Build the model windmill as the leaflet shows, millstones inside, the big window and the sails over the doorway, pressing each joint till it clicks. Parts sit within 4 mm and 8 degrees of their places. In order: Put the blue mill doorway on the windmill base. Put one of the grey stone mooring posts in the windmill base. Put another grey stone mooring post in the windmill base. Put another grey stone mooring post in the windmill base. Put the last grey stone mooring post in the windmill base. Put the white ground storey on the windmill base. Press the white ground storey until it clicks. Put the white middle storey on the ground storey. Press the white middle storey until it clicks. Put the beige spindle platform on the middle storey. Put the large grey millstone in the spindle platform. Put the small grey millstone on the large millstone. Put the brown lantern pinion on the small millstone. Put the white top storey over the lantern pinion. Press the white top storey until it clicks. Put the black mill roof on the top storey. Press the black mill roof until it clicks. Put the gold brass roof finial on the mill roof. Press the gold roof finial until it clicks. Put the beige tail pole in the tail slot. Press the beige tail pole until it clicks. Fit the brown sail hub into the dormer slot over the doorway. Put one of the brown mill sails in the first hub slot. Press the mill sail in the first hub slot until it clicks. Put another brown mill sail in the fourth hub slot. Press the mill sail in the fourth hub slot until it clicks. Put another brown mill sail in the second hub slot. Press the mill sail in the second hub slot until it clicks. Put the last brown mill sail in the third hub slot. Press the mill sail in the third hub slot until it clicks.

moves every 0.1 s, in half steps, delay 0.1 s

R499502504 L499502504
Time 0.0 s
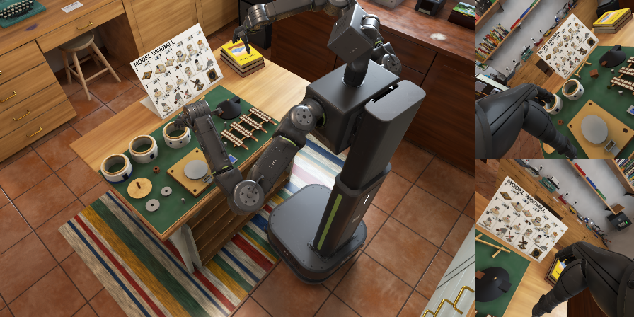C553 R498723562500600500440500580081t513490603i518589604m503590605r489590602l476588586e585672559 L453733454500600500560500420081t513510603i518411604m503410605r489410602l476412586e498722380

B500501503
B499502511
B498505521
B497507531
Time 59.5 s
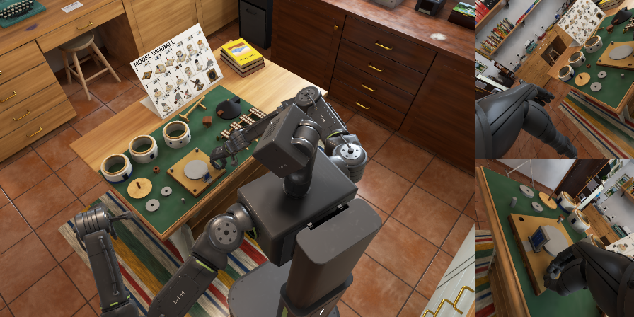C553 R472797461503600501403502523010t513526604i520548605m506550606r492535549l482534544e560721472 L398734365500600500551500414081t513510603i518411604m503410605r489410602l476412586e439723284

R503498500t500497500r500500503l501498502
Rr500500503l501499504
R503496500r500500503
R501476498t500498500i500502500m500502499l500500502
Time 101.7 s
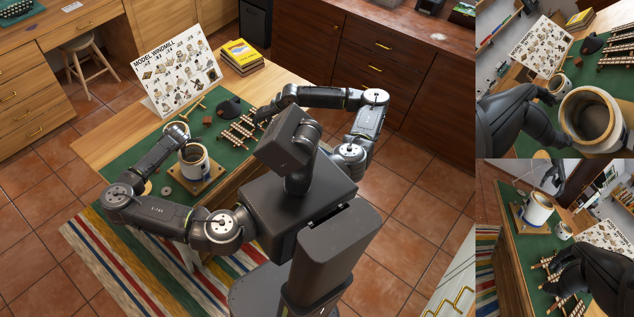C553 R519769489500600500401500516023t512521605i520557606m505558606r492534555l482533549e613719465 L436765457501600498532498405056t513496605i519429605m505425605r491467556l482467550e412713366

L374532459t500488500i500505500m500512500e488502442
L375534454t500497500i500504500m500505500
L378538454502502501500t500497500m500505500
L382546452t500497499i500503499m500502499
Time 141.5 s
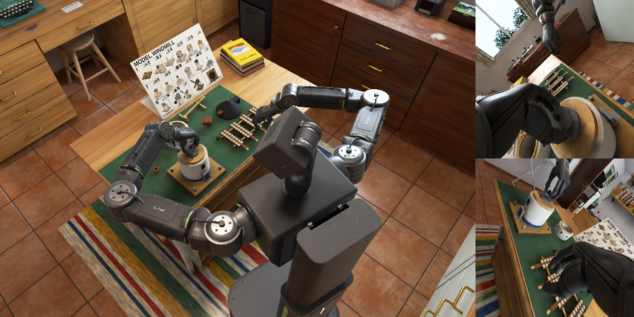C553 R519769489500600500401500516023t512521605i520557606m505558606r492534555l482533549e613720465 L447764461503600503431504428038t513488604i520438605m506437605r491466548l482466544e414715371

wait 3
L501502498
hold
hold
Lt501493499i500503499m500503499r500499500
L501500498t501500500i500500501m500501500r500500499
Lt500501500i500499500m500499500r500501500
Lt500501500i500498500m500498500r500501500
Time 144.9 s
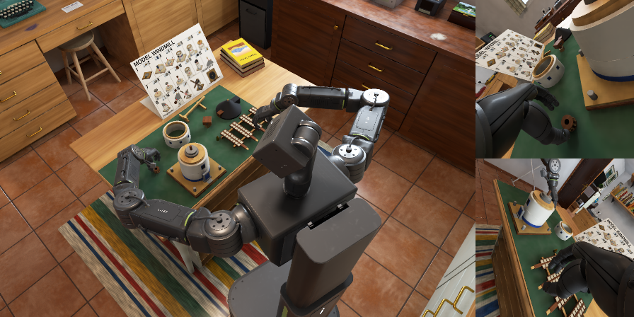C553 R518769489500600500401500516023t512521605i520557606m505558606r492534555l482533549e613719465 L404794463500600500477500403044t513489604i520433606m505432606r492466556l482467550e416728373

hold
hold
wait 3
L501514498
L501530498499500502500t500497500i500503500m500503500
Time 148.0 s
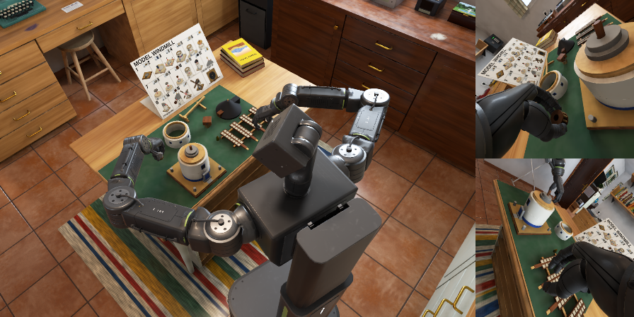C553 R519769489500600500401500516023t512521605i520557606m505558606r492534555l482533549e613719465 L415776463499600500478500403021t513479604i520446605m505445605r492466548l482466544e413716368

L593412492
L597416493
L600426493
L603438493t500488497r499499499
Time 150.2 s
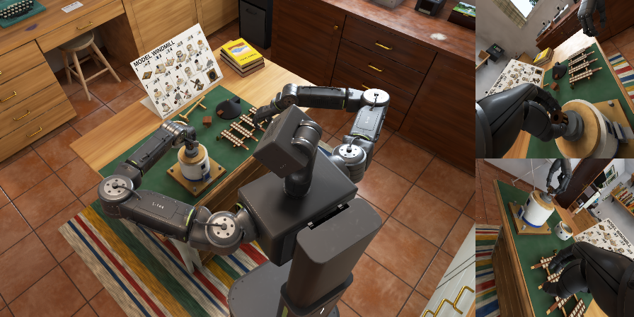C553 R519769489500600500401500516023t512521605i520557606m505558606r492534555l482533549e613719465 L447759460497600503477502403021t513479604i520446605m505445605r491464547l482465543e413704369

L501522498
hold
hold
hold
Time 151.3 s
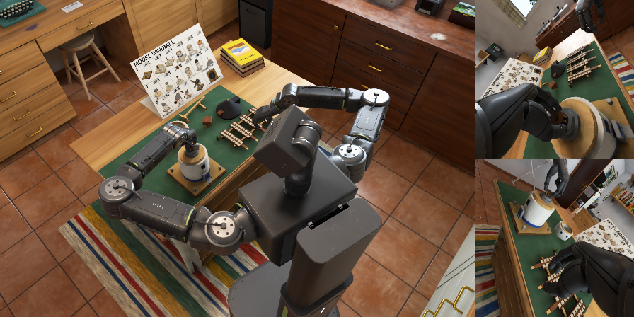C553 R519769489500600500401500516023t512521605i520557606m505558606r492534555l482533549e613719465 L447762460497600503477502403023t512481604i520445605m505445606r491464547l482465543e413706369

Lt500502500i500497500m500497500
Lt500502500i500497500m500497500
Lt500505500i500493500m500493500r500501503l500501502
Lt500503500l501502503
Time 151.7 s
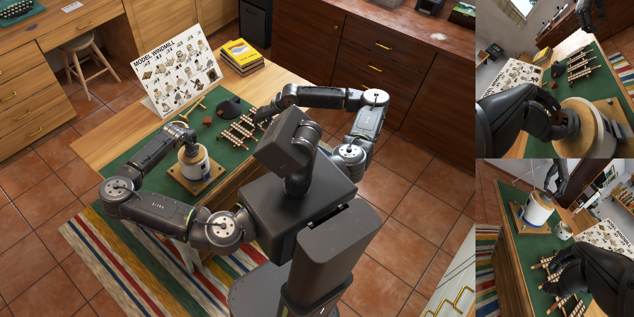C553 R519769489500600500401500516023t512521605i520557606m505558606r492534555l482533549e613719465 L447762460497600503477502403029t512483604i520442605m505441606r491464547l482465543e413706369

Li500495500r500501506l500502505
L501496498i500498500r500501504l500501502
L502478497t501504500i500496500m501496499r500500503l500500501
L501454496i500496500r500500502l501500501
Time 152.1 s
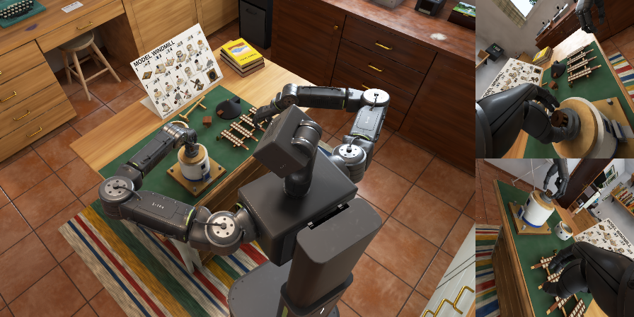C553 R519769489500600500401500516023t512521605i520557606m505558606r492534555l482533549e613719465 L447762460497600503477502403037t512485604i520436605m505436606r491466552l482467547e413706369

L488434486498504499500l500500502
L473424473498508499500t500501500m500499500r500500502l500500501
L447438450497510498500l500500501
L427458429497510498500l501500501e484492421
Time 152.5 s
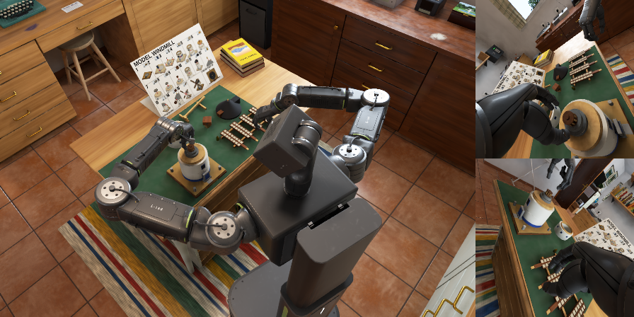C553 R519769489500600500401500516023t512521605i520557606m505558606r492534555l482533549e613719465 L445751458497600502474501403044t513489604i520433605m506432605r491466555l482467549e413702366

L412482415497508498500
L407494408498508499500
L407500405498506499500l500500501
L408502404
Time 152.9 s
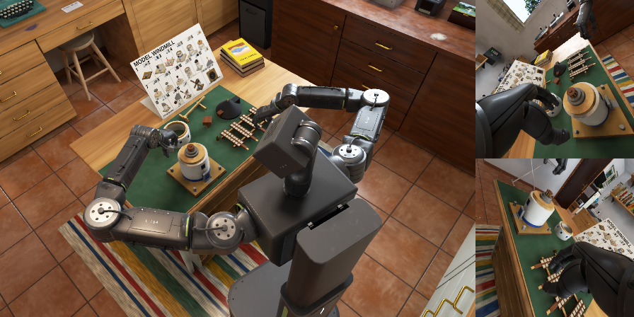C553 R518769489500600500401500516023t512521605i520557606m505558606r492534555l482533549e613719465 L430748444499600501469501405044t513489604i520432605m505432605r491466555l482467549e410703351

L408500404497504500500
L411500403
L411498403
L411496403498502499500
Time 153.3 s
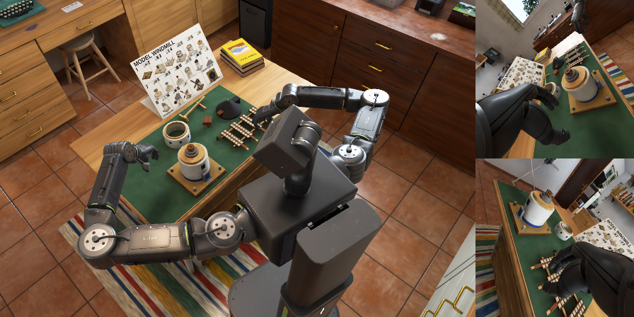C553 R518769489500600500401500516023t512521605i520557606m505558606r492534555l482533549e613719465 L414748428499600501467500405044t513489604i520432605m505432605r491466555l482467550e410707334

L412492405
L417492408
L430492424
L447494442
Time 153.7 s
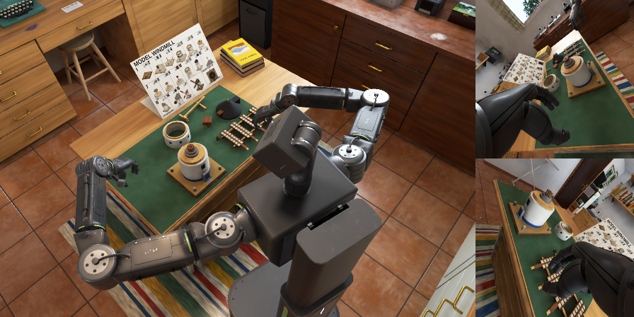C553 R518769489500600500401500516023t512521605i520557606m505558606r492534555l482533549e613719465 L399747412500600501467501406044t513489604i520432605m505432605r491466555l482467550e412709322

L467496464
hold
hold
hold
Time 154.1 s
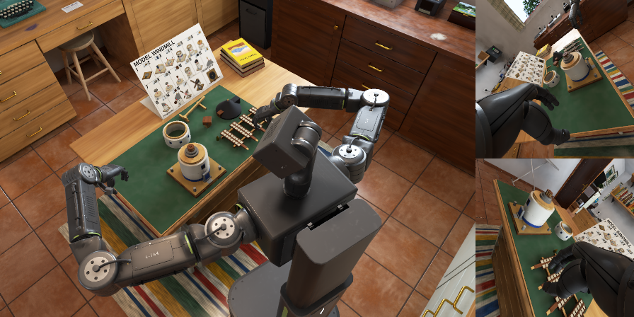C553 R518769489500600500401500516023t512521605i520557606m505558606r492534555l482533549e613719465 L393746407500600500467500406044t513489604i520432605m505432605r491466555l482467550e413710318

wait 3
L503498500
hold
hold
B501498500
B505491498
B510481497
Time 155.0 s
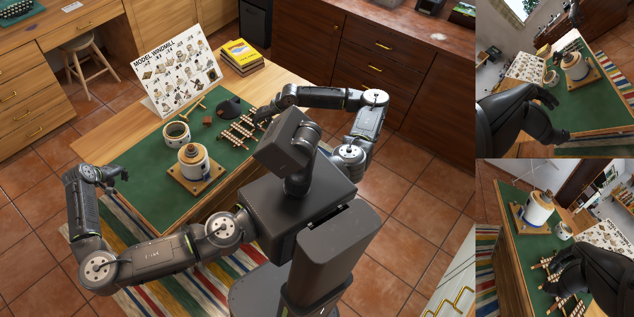C553 R518769489500600500401500516023t512521605i520557606m505558606r492534555l482533549e613719466 L393746407499600500467500406044t513489604i520432605m505432605r491466555l482467550e414710318

B516470495
B521461493
B525454491
B529448491
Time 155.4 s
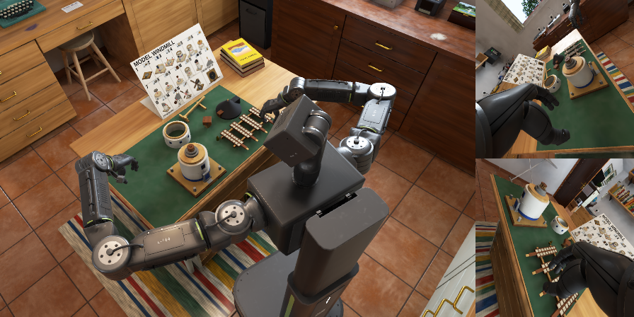C553 R528768500500600500402500518023t512521605i520557606m505558606r492534555l482533549e622719476 L402745420499600501465500406044t513489604i520432605m505432605r491466555l482467550e420710332

B531445491
B531443490
B530444490
B528446492
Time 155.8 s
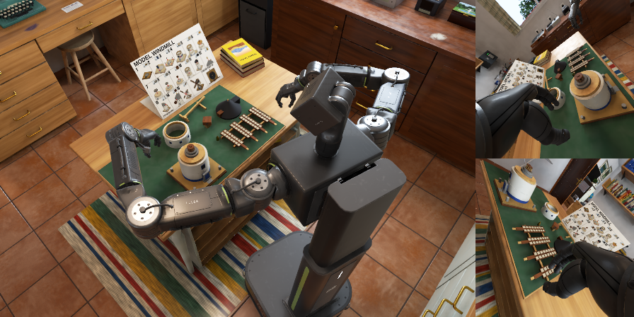C553 R547769524500600500402500521023t512521605i520557606m505558606r492534555l482533549e637720498 L418745447499600500463500407044t513489604i520432605m505432605r491466555l482467550e433710360

B524451493
B521457493
B517466494
B512476496
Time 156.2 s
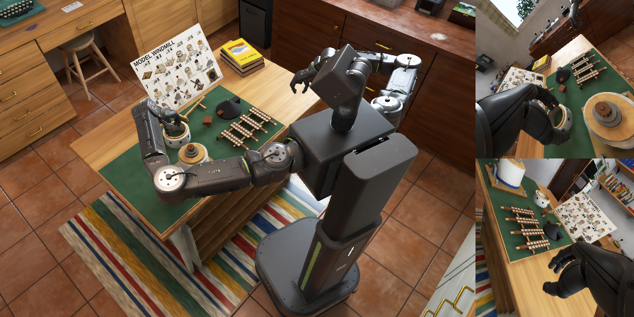C553 R564769545500600500403500523023t512521605i520557606m505558606r492534555l482533549e653719516 L434745471499600500460500408044t513489604i520432605m505432605r491466555l482467550e446710382

B506487498
hold
hold
hold
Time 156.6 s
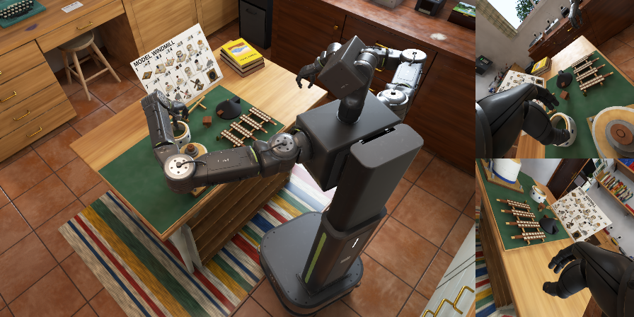C553 R569769551500600500403500524023t512521605i520557606m505558606r492534555l482533549e659719522 L438746478499600500460500408044t513489604i520432605m505432605r491466555l482467550e451710389

hold
hold
L499502504
hold
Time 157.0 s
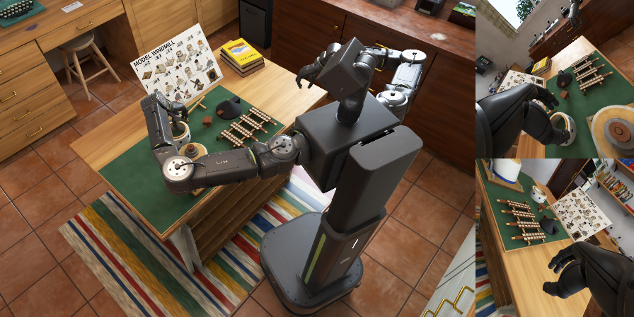C553 R569769551500600500403500524023t512521605i520557606m505558606r492534555l482533549e659720521 L438746478499600500460500408044t513489604i520432605m505432605r491466555l482467550e450710390

hold
hold
hold
hold
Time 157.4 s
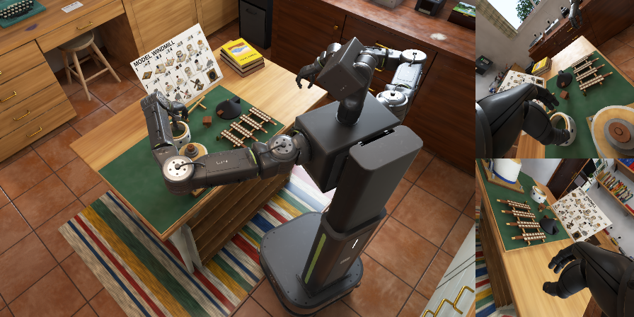C553 R569768550500600500403500524023t512521605i520557606m505558606r492534555l482533549e659719521 L438745478499600500460500408044t513489604i520432605m505432605r491466555l482467550e450710390

Lt500504501i500494500m500498501r500501501
Lt500517500i499480497m500487499r500500511l500500502
Lt500532493i498467490m499472494r498484533l500496522
Lt499535486i498468487m498465488r497445538l496470537
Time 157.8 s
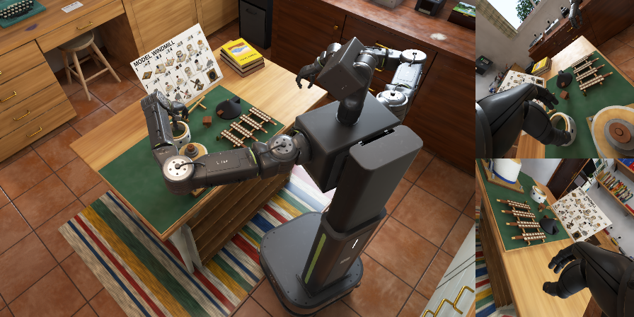C553 R569769550500600500403500524023t512521605i520557606m505558606r492534555l482533549e659720521 L438745478499600500460500408056t513495605i520425605m506428605r492467558l482467551e450710390

Lt499525485i498477487r497431522l491436522
Lt500513490m499484491r500444501l492435500
Lm499492495r501471490
Lt501502497r501487493l501485487
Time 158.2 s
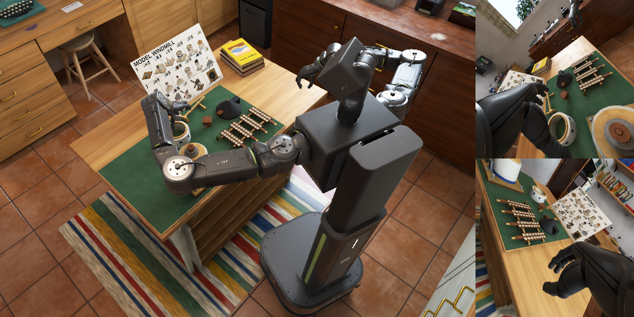C553 R569769550500600500403500524023t512521605i520557606m505558606r492534555l482533549e659720521 L438745478499600500460500408081t512529591i518391591m504394594r488402595l474411584e450710390

L495504503t500498501i500502502m500502502r500501502l503502502
L485514516500504500500t500492506i500508506m500509507r500510508l503511510
L472528532499508502500t500489509i500511509m500512509r500512509
L452536557500508503500t500490508i500511509m500512509r500512508l501511508
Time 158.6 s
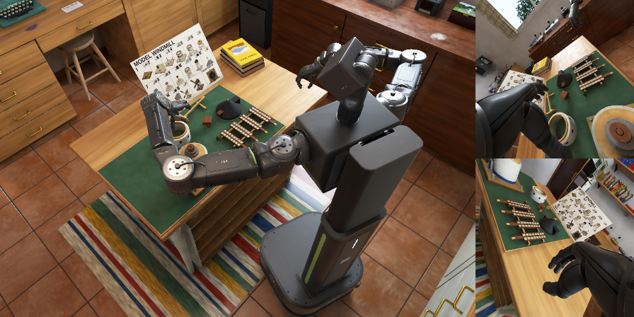C553 R569768550500600500403500524023t512521605i520557606m505558606r492534555l482533549e659720521 L438746479499600500459500409081t513528591i517393592m503393594r489395593l476402578e450710390

L439540577500506503500t500493505i500511508m500512508r500512506l500510506
L435560578502500501500t500495503i500514507m500513505r500513504l500511506
L438584565502492501500t500495502i500516505m500514502r500512502l500506503
L448606543500486500500t500494503i500514502m500512500r500511500l500503502
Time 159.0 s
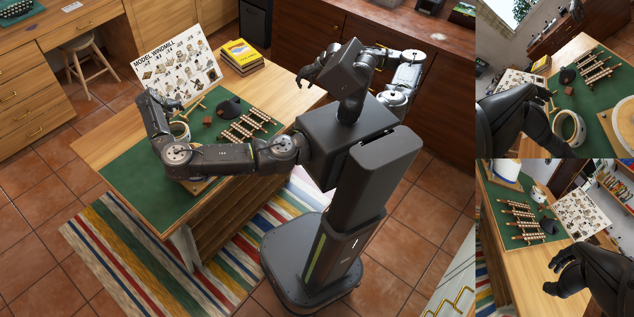C553 R569769551500600500403500524023t512521605i520557606m505558606r492534555l482533549e659720521 L429752489499600500456500410081t513517600i517407603m503409605r489411602l476416588e448710405

L457620525500482500500t500493503i500510500m500512500r500512500l500504502e502528530
L466626511500478500500t500489503i500510500m500513500r500512500l500509502
L473622504500476500500t500488502i500512500m500513500r500512500l501510502
L482604501500476500500t500491501i500513500m500512500r500512500l500511501
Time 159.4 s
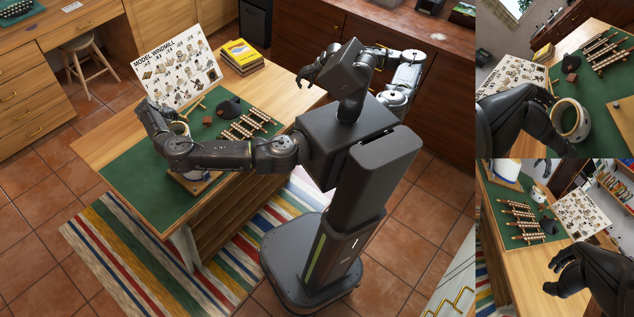C553 R569769550500600500403500524023t512521605i520557606m505558606r492534555l482533549e659720521 L422771495499600500464500407072t513509604i517424605m503425605r489426602l476423591e448716414

L487578500500478500500t500489500i500512500m500511500r500507500l500511500
L491548498t500488500i500505500m500505500r500505500l500504500
Lt500489500i500504500m500504500r500503500l500504500
L494512501t500488500
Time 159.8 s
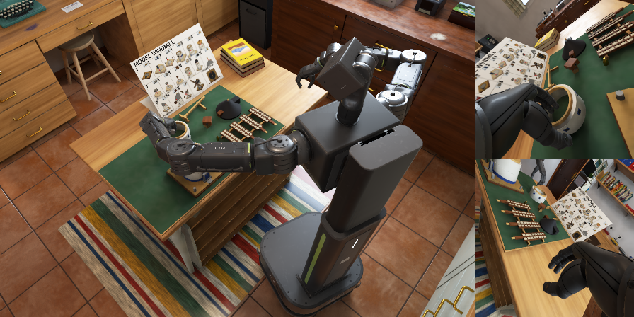C553 R569768550500600500403500524023t512521605i520557606m505558606r492534555l482533549e659720521 L420785495500600500476500403043t513494605i517438605m503439605r489437602l477436592e449721415

Lt500497500m500501500
Lt501482497i500510498m500505499
Lt500497500i501500500m500500501
Lt501489498i500504499m500502499
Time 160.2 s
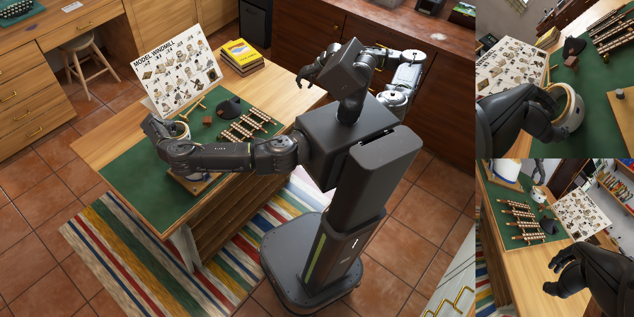C553 R569769550500600500403500524023t512521605i520557606m505558606r492534555l482533549e659720521 L420786495500600500477500403029t513483604i517442605m503441605r489439602l477438592e449722415

Lt500503501i500495501m500498501
hold
hold
Lm500499500
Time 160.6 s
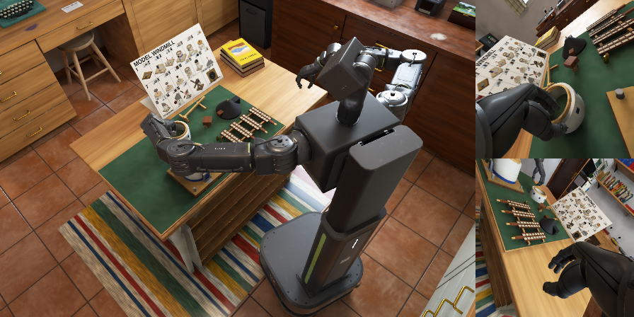C553 R569769550500600500403500524023t512521605i520557606m505558606r492534555l482533549e659720521 L420786495500600500477500403027t513480604i517441605m503441606r489440602l477438592e449722415

hold
L493506502
L492508504
L489510504
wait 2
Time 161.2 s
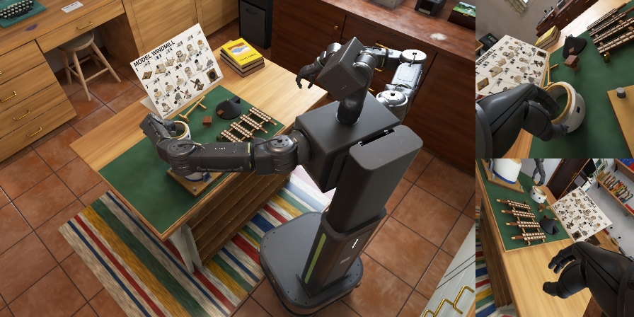C553 R569769550500600500403500524023t512521605i520557606m505558606r492534555l482533549e659720521 L420786495500600500477500403028t513480605i517440605m503440605r489440602l477438592e449722415

hold
L496506502
L496518505
L498532506
L498542506
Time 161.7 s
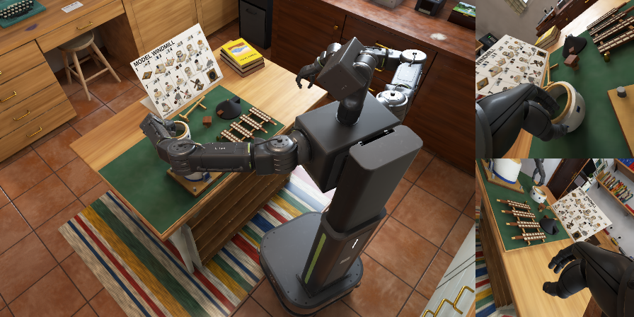C553 R569768550500600500403500524023t512521605i520557606m505558606r492534555l482533549e659720521 L420787495500600500477500403028t513480605i517440605m503440605r489440602l477438592e449723416

L498546503t500497500i500503500m500503500r500503500l500502500
L496544502t500495500i500505500m500505500r500505500l500505500
L496538502t500495500i500505500m500505500r500505500
L494528501t500495500i500505500m500506500r500505500l500500499
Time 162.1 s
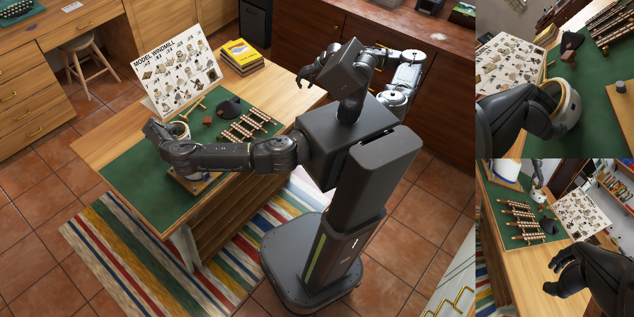C553 R569769550500600500403500524023t512521605i520557606m505558606r492534555l482533549e659720521 L420794496500600500477500403023t513478605i517443605m503443605r489442602l477440592e450726418

Lt500496500i500505500m500506500r500505500l500498500
Lt500496500i500505500m500506500r500505500
Lt500496500i500505500m500506500r500505500
Lt499495500i500505500m500506500r500505500
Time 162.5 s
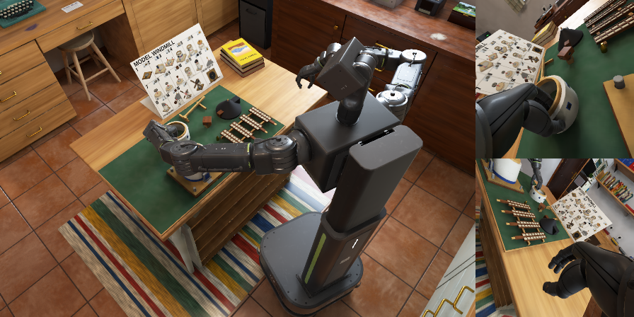C553 R569769550500600500403500524023t512521605i520557606m505558606r492534555l482533549e659720521 L420797496500600500477500403011t513473605i517449605m503450606r489448602l477440592e450727419

Lt499500500i500505500m500506500r500506500
Li500505500r500506500
Lt500494498i500503499m500501499r500506500
Lt501487496i500504498r500502499
